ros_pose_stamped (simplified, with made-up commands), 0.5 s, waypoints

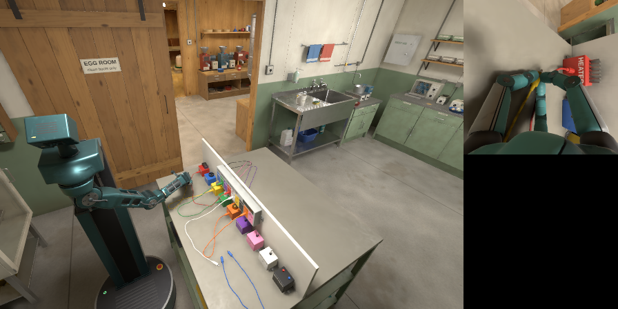R -263 553 880, -61 55 -57, 37 83 41, 7, tips 0 -13 153, 6 4 150, -13 8 153. Base. Camera 957 203 1943, -71 42 -56, 49 87 3
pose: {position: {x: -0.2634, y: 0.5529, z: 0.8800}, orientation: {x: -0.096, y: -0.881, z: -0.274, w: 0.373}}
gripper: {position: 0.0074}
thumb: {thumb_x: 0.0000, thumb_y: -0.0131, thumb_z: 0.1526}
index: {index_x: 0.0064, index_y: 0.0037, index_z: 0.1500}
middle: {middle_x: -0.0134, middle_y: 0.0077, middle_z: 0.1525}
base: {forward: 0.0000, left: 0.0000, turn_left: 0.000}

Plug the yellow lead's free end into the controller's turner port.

pose: {position: {x: -0.2643, y: 0.5518, z: 0.8831}, orientation: {x: -0.097, y: -0.881, z: -0.271, w: 0.374}}
gripper: {position: 0.0002}
thumb: {thumb_x: 0.0000, thumb_y: -0.0082, thumb_z: 0.1504}
index: {index_x: 0.0055, index_y: 0.0037, index_z: 0.1495}
middle: {middle_x: -0.0064, middle_y: 0.0037, middle_z: 0.1495}
base: {forward: -0.0002, left: 0.0000, turn_left: -0.001}
